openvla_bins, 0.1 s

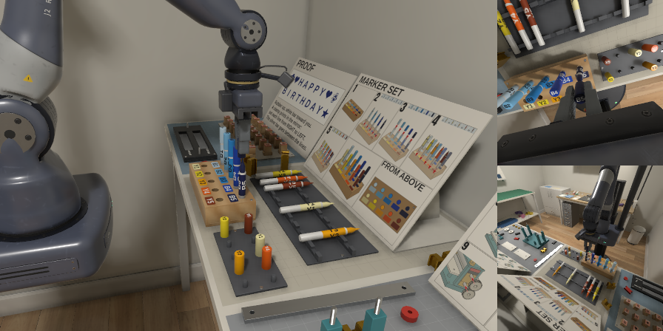R -13 -41 766, -2 92 40, 28 39 -88, 16. Base. Camera 441, 2 -91 -41

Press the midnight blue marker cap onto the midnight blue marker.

128 134 131 128 128 128 1 128 128 128
